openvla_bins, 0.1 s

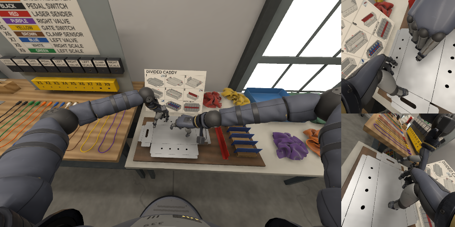R 48 100 627, -14 56 81, -90 -41 13, 53, tips 15 0 124, 15 94 125, 6 44 74, -10 40 66, -22 39 60. L -58 56 679, -15 84 52, -68 30 -67, 56, tips 15 2 124, 15 -95 125, 6 -44 74, -10 -40 66, -21 -39 59. Base. Camera 1393, 0 -68 -74

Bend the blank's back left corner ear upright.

122 127 130 126 125 119 141 128 128 128 128 128 128 128 128 128 128 128 128 128 128 128 122 126 130 125 119 123 149 128 128 128 128 128 128 128 128 128 128 128 128 128 128 128 128 128 128
